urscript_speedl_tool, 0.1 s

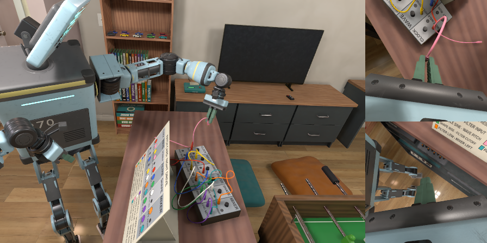R -376 596 610, 33 85 40, 77 0 -63, 0. L 174 610 943, -25 91 -33, -81 0 59, 7. Base. Camera 781, 4 55 83, 100 -7 0

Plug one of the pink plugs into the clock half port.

speedl(in_tool([0.000, 0.000, 0.000, 0.00, 0.00, 0.00]), a=5) # right
rq_move(254) # right
speedl(in_tool([0.130, -0.055, 0.163, -0.32, 0.57, 0.53]), a=5) # left
rq_move(255) # left
set_base([0.000, 0.000, 0.00])
